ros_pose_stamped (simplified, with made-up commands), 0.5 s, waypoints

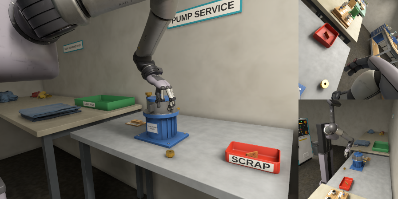R 384 -239 171, 0 -1 -100, -21 -98 0, 46, tips 12 10 105, 20 68 106, 5 69 106, -8 34 55. Base. Camera -114 -596 292, 75 64 -15, 64 -76 -5
pose: {position: {x: 0.3837, y: -0.2388, z: 0.1711}, orientation: {x: 0.994, y: -0.106, z: 0.003, w: 0.003}}
gripper: {position: 0.0465}
thumb: {thumb_x: 0.0124, thumb_y: 0.0097, thumb_z: 0.1047}
index: {index_x: 0.0203, index_y: 0.0684, index_z: 0.1058}
middle: {middle_x: 0.0049, middle_y: 0.0691, middle_z: 0.1055}
ring: {ring_x: -0.0082, ring_y: 0.0338, ring_z: 0.0554}
base: {forward: 0.0000, left: 0.0000, turn_left: 0.000}

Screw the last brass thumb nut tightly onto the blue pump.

pose: {position: {x: 0.3592, y: -0.2725, z: 0.0689}, orientation: {x: 0.915, y: 0.404, z: 0.000, w: 0.003}}
gripper: {position: 0.0466}
thumb: {thumb_x: 0.0121, thumb_y: 0.0091, thumb_z: 0.1047}
index: {index_x: 0.0202, index_y: 0.0687, index_z: 0.1058}
middle: {middle_x: 0.0049, middle_y: 0.0692, middle_z: 0.1055}
ring: {ring_x: -0.0085, ring_y: 0.0339, ring_z: 0.0551}
base: {forward: -0.0002, left: -0.0001, turn_left: 0.000}
